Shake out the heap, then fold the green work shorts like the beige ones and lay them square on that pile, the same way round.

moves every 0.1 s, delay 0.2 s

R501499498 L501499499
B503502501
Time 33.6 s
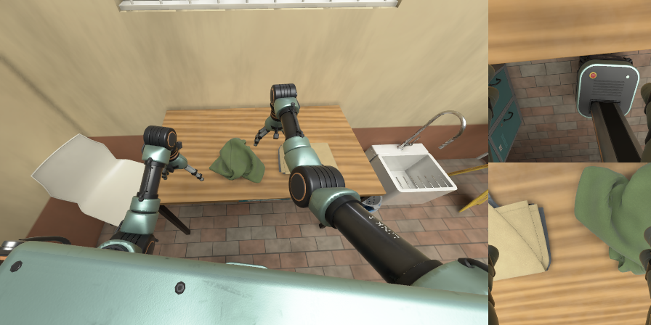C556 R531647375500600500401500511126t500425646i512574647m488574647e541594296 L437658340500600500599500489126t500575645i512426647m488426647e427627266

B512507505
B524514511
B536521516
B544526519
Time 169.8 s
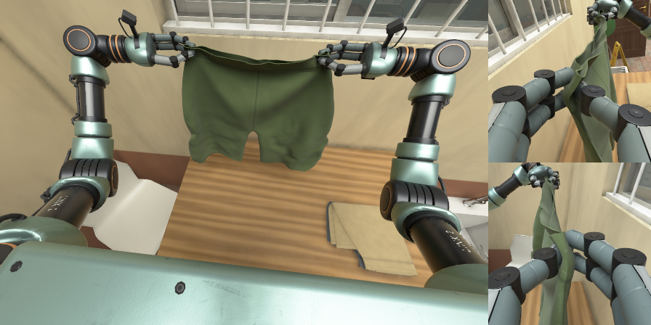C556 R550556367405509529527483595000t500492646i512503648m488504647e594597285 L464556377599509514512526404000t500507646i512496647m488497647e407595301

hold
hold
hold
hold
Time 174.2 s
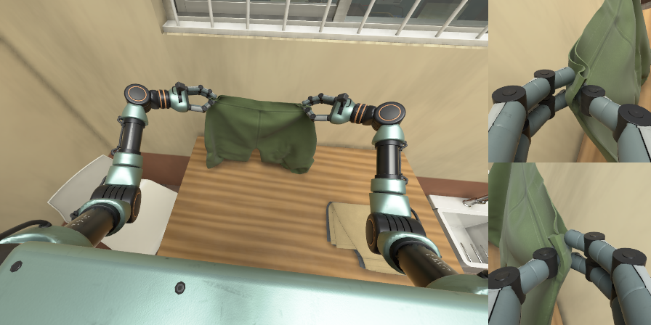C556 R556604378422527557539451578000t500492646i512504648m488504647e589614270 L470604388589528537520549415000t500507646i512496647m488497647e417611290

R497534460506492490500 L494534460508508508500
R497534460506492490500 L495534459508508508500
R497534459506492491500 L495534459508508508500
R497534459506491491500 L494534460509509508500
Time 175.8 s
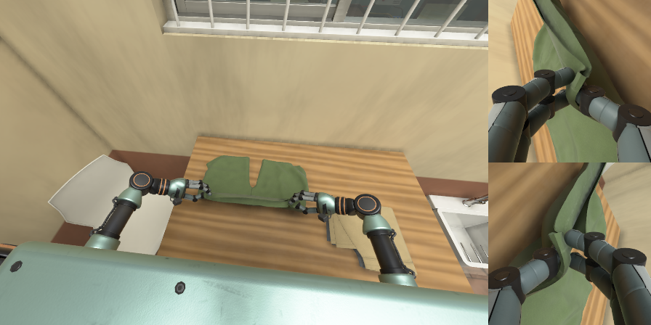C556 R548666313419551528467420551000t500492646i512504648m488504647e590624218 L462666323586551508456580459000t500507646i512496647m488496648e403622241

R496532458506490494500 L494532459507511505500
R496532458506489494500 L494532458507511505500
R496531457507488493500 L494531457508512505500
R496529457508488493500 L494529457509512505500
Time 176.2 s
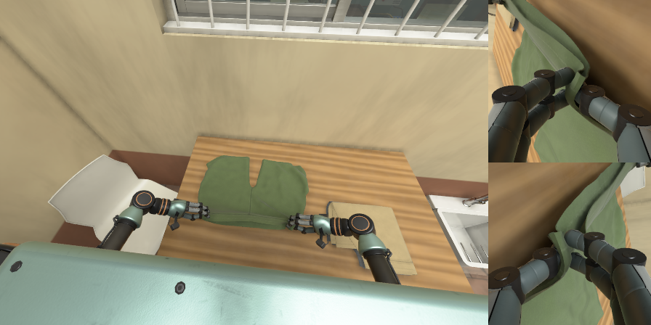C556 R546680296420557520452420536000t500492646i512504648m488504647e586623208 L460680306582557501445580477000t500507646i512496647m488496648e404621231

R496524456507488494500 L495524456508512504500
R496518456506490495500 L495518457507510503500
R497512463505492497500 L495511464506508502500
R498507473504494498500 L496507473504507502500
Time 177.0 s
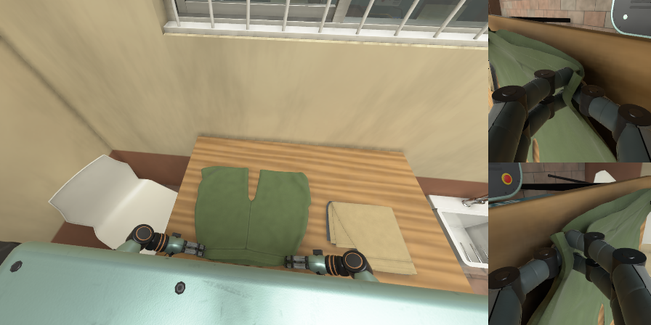C556 R542697266424564509436423507000t500492646i512503648m488504647e581618193 L457696276576564491436577508000t500507646i512496647m488496648e405617215

hold
hold
hold
hold
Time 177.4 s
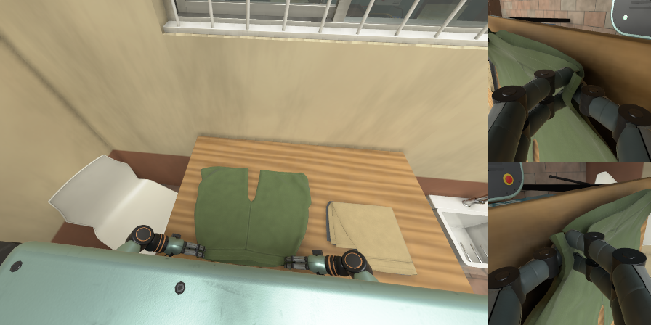C556 R542697266424565509436424507000t500492646i512503648m488504647e581618192 L456697276576564491436577508000t500507646i512496647m488496648e404616214

Rt500523486i500481489m500484491 Lt500477487i500519490m500519490
Rt500511493i500494495m500495496 Lt500490493i500506495m500507495
Rt500493498i500511498m500511499 Lt500508498i500489498m500489498
Rt500484500i500519499m500518500 Lt500517500i500481499m500484499
Rt500482500i500520500m500519500 Lt500519501i500480500m500480500
Rm500513501 Lt500514501i500486501m500485501
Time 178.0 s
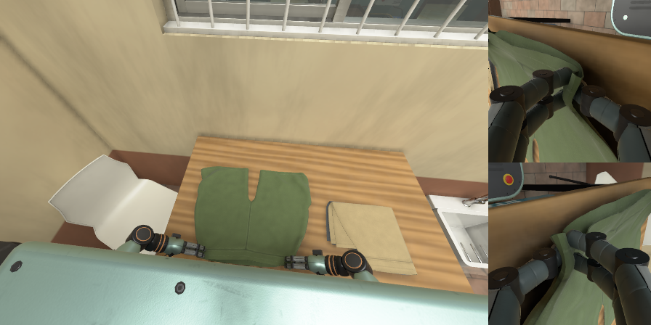C556 R542697266424565509436424507000t500491645i512505646m488507646e581618193 L456697276576564491436577508000t500508645i512494646m488494647e405616215

Rt500495500i500506500m500505500 Lt500505500i500495500m500493500
Rt500500501i500501500 Lm500499500
Lt500499500i500501500
Rt500501500
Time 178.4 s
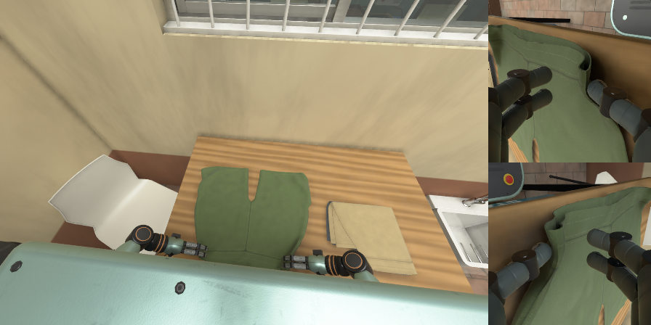C556 R543697266424565509436424507032t500475646i512524646m488523646e581618193 L456696276576564491436577508032t500525645i512477646m488476647e404616215

Lt500499500
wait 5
L501500501
hold
hold
hold
R505499499 L494499499
R511499498 L488499499
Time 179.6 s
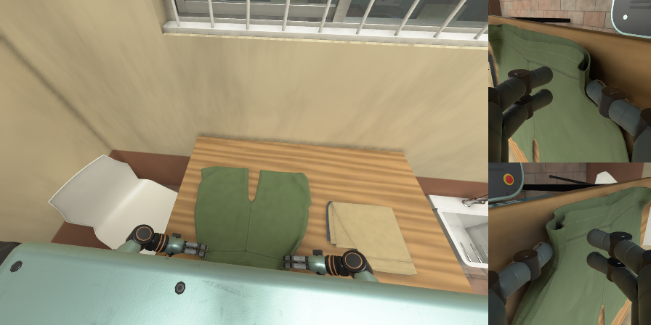C556 R543697266424565509436424507031t500476645i512523646m488523646e581618193 L457697276576564491436577508030t500524645i512477646m488477647e405617215

R518499496 L481498500
R524498496 L476498501
R526496497 L474497503
R525494498501501499500 L475495504502499501500
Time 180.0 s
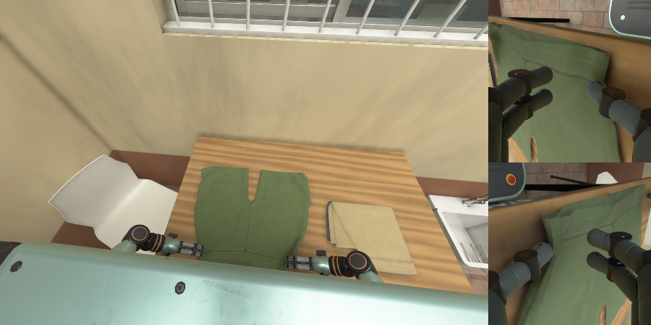C556 R547696265424565509436424507031t500476645i512523646m488523646e585617193 L452696276576564491436577508030t500524645i512477646m488477647e401615216

R523490499502502496500 L478490505504498504500
R521484500504502494500 L480484505505498506500
R517480501504502493500 L484479506505498506500
R514478503504502494500 L487478506505498504500
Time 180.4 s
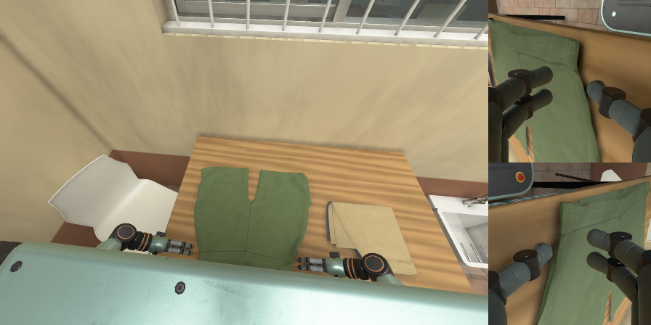C556 R558694264426566511434425507031t500476645i512523646m488523646e596611192 L441694278575566493434575509030t500524645i512477646m488477647e391609217

R513477505503502495500 L489476507505498504500
R511477505503502496500 L490477507504498504500
R509481504503501496500 L493481506503499503500
R505486503 L496486504502499502500
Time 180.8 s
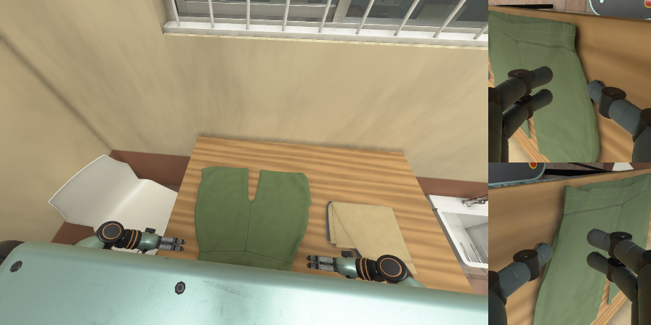C556 R564685266433572516428431505031t500476645i512523646m488523646e609599190 L435685281569572501428569512030t500524645i512477646m488477647e379595219

R502492501501501499500 L498492502
R501497500
R500500499500500500500
hold
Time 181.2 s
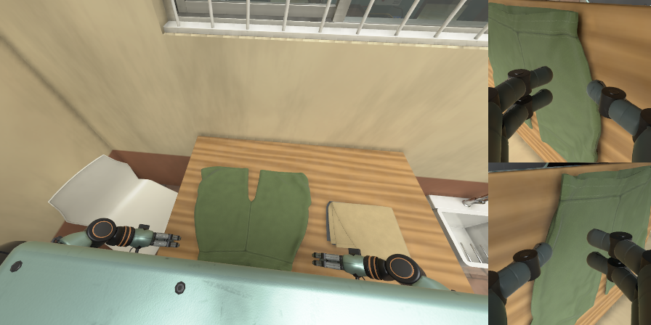C556 R567679267436574519425434504031t500476645i512523646m488523646e617590192 L433679283567574504426566513030t500524645i512477646m488477647e370584224

hold
R499497510500502499500t500495500i500505500m500505500 L503498503501502501500t500504500i500495500m500496500
R497495521500504498500t500488500i500512500m500512500 L506495508503503503500t500512500i500487500m500488500
R495493534500506496500 L510492513504504505500i500488500m500488500
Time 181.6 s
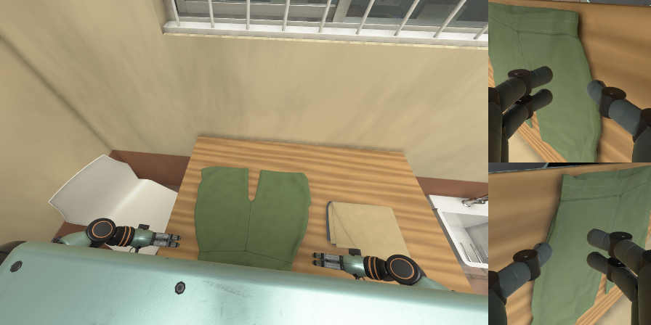C556 R567679267436574519425434504031t500476645i512523646m488523646e617590192 L433679283567574504426566513030t500524645i512477646m488477647e370585224

R494491543500508495500 L513491517505505506500
R494489547500509495500 L514490519506506507500
R494490547500509495500 L514489519506506507500
R493490547500509495500 L514489518506506507500
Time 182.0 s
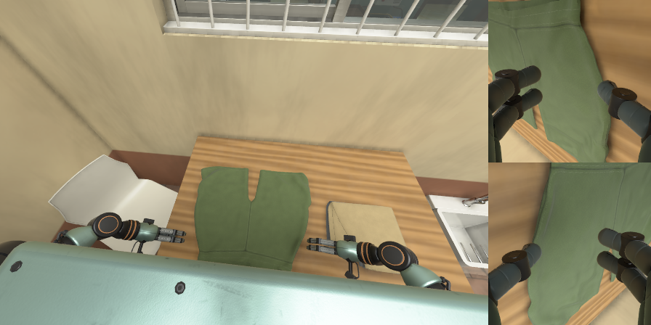C556 R565676280442577524422438511052t500465645i512534646m488534646e612599194 L437676288562578504423560521052t500535645i512466647m488466647e372588225

R493489546500509495500 L514490517506506507500
R493489546500508495500 L514490518507506507500
R493490547500508495500 L515489518507506507500
R493490546500509495500 L514490518506505507500
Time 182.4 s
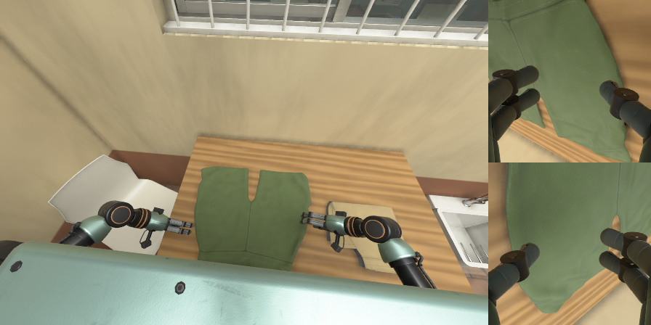C556 R563673298450581530420443520054t500464645i512535646m488535646e599615203 L442673295555583506420551532054t500536645i512465647m488465647e377597225

R493490546500509495500 L514490518506505507500
R493489547500509495500 L514490517506506507500
R493489547499509495500 L515489517506506507500
R493489547500509494500 L515489518506506507500
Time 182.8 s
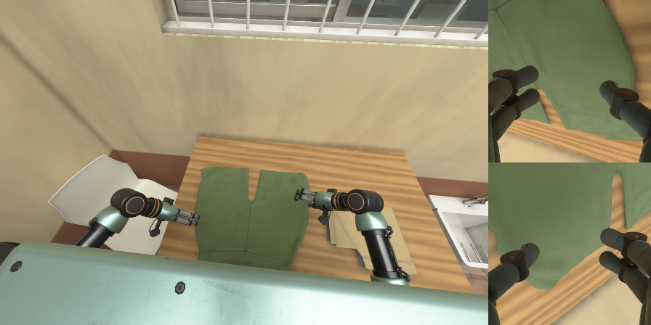C556 R561669318460584536420449530054t500464645i512535646m488535646e582627220 L447669303547588510418539543054t500536645i512465647m488465647e389610225

R493490545500509494500 L514489517506506507500
R493490546500509495500 L514489517506506507500
R493489546500509495500 L515489517506506507500
R493489546500509495500 L515490517506506507500
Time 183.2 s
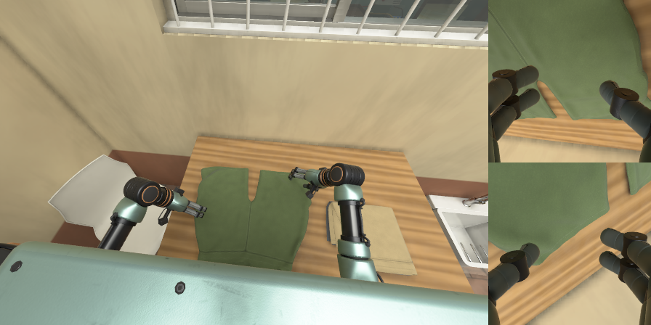C556 R558664341473587540421456542054t500464645i512535646m488535646e566630240 L454664311538591514420525554054t500536645i512465647m488465647e407622228

R493489546500509495500 L514490517506506507500
R494489546500508494500 L514490517506505507500
R493488545501508494500 L514489516506505507500
R494491535501507496500 L512491513505505506500
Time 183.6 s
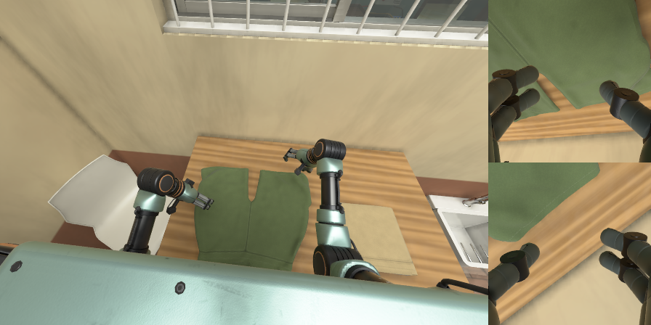C556 R555660361484589542424462553054t500464645i512535646m488535646e556626259 L460660319530593520423512563054t500536645i512465647m488465647e428630233

R496493526501505497500 L509493509504504504500
R499496513500503498500
R499497503 L501498500
hold
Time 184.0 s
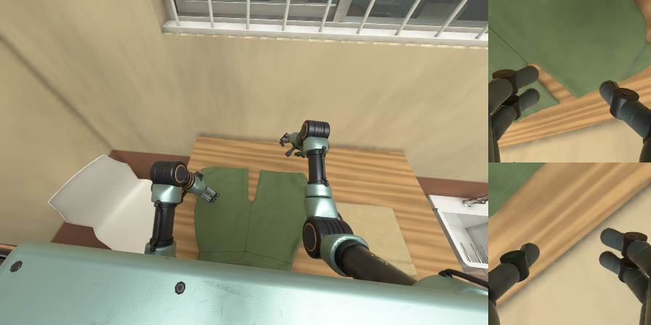C556 R553657377494590543427466560054t500464645i512535646m488535646e551618273 L465657325524594524427501569054t500536645i512465647m488465647e445631236

hold
L500500499500500501500
hold
hold
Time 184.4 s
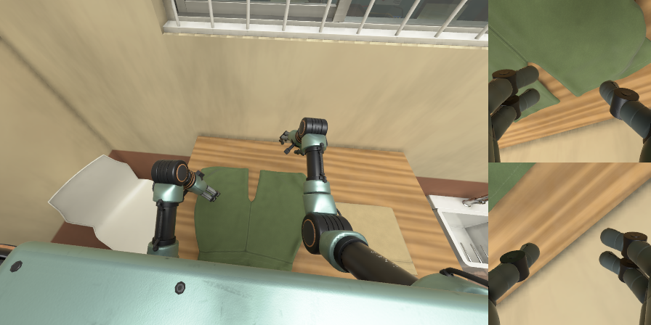C556 R553656378495590543428467561054t500464645i512535646m488535646e551618275 L465656325524594525428500569054t500536645i512465647m488465647e446631237

R501499498
hold
hold
hold
